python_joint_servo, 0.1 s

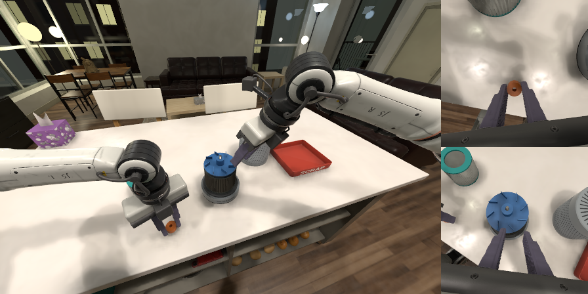R joints 92 42 -73 115 -94 85 37, 470 -96 180, 32 26 -91, 59 -81 -3, 36. L joints 91 37 -96 121 -93 85 116, 361 118 33, 1 1 -100, 53 -85 0, 28. Torso joints 371. Base. Head -5 38. Camera 155 -8 473, 78 -7 -62, -9 -100 0
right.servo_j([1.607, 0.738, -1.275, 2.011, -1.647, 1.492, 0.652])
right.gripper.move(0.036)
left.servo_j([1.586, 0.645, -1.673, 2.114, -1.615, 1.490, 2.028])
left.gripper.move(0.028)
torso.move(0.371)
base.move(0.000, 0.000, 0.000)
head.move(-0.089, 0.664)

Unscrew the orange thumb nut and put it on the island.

right.servo_j([1.657, 0.547, -1.318, 1.842, -1.661, 1.576, 0.790])
left.servo_j([1.557, 0.653, -1.694, 2.117, -1.648, 1.471, 1.992])
left.gripper.move(0.020)
